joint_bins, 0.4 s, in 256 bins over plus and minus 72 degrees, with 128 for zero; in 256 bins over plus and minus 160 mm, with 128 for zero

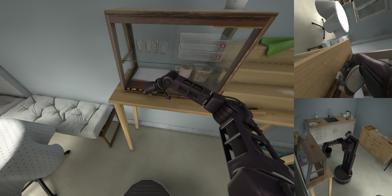R joints 73 31 -72 86 78 -52 -48, 599 -20 1031, 49 -1 -87, 2 100 -1, 2, tips 15 27 90, 16 46 92, 6 37 61, -8 34 54, -18 33 49. Torso joints 732. Base. Head 0 45. Camera 133 -2 1456, 71 0 -71, 0 -100 0

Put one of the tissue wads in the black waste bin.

131 111 130 101 152 109 104 2 128 128 128 128 128 128 128 128 128 128 128 128 128 128 128 128 128 128 128 128 128
